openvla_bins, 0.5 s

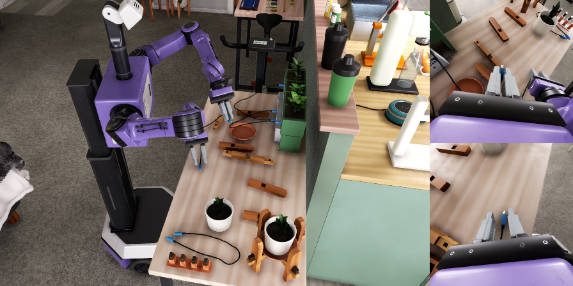R -61 78 1465, 20 98 -6, -96 19 -20, 30. L 57 -109 1469, 31 95 -2, -91 29 -30, 11. Base. Camera 1086, -1 -73 -68

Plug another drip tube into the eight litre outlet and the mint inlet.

128 132 132 128 128 128 82 128 128 128 128 128 128 1 128 128 128
